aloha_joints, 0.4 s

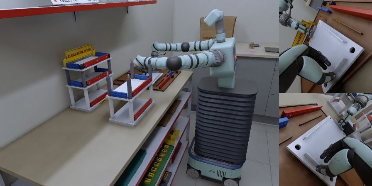R joints 86 28 -56 61 126 -85 -24, 583 14 943, 0 0 -100, -4 100 0, 16, tips 12 25 104, 18 54 106, 3 54 105. L joints 78 77 -71 84 146 -68 -61, 570 292 944, 24 1 -97, -4 100 0, 16, tips 13 -25 104, 17 -53 105, 4 -54 105. Torso joints 211. Base. Camera -87 1662 1507, 41 -82 -40, -90 -43 -5
[1.370, 1.337, -1.232, 1.463, 2.542, -1.183, -1.061, 0.20, 0.013, -0.025, 0.104, 0.017, -0.053, 0.105, 0.004, -0.054, 0.105, 1.497, 0.494, -0.972, 1.063, 2.192, -1.490, -0.414, 0.19, 0.012, 0.025, 0.104, 0.018, 0.054, 0.106, 0.003, 0.054, 0.105, 0.211, 0.000, 0.000, 0.000]

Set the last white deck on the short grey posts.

[1.332, 1.320, -1.229, 1.455, 2.522, -1.150, -1.092, 0.20, 0.013, -0.024, 0.104, 0.017, -0.053, 0.105, 0.004, -0.054, 0.105, 1.467, 0.480, -0.973, 1.052, 2.164, -1.466, -0.443, 0.20, 0.012, 0.025, 0.104, 0.018, 0.054, 0.105, 0.003, 0.053, 0.105, 0.211, 0.000, 0.000, 0.000]
